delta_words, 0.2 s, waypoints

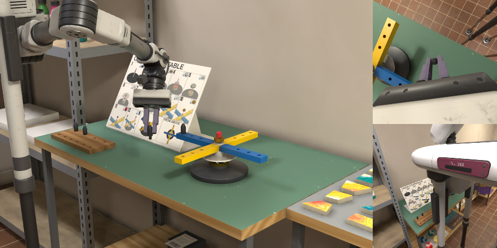R -116 478 1530, -7 87 -49, -99 -1 12, 15. Base. Camera 603, 0 29 96, 100 2 0

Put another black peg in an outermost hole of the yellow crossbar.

R right 45 up 7 near 52 cw 4 close 8 B500500500
